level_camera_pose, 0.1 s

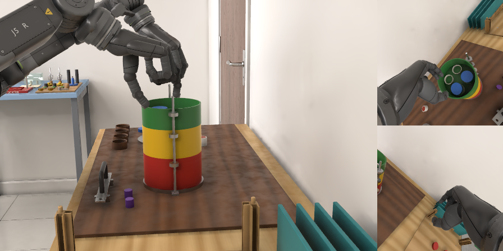R -55 155 869, 25 97 7, 93 -26 26, 28, tips 15 17 124, 15 77 126, 7 44 74, -10 40 66, -22 39 59. L -66 174 1236, -3 100 2, -97 -3 25, 42, tips 15 -18 124, 24 -75 126, 6 -75 125, -10 -40 66, -21 -39 59. Base. Camera 456, 0 24 97, 100 2 0
R486539467525597507593474526028t500500500i500500500m500500500r500500500l500500500 L483544559497600502403497525042t500500500i500500500m500500500r500500500l500500500 B500500500

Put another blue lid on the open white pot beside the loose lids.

L479544562497600502404497526049t500504500i500496500m500496500r500500499l500500499
